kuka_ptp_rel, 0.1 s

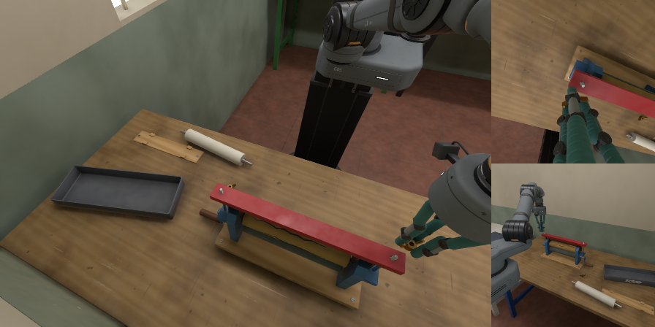R joints 10 -39 53 49 -28 92 -64, 643 209 255, 1 0 -100, 91 -41 1, 18. Torso joints 826. Base. Camera 893 -3 690, -54 -27 -80, -41 91 -2

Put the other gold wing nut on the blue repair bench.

PTP_REL {A1 2.36, A2 -4.47, A3 -0.55, A4 3.31, A5 1.32, A6 -3.23, A7 7.05}
GRIP(0.4)
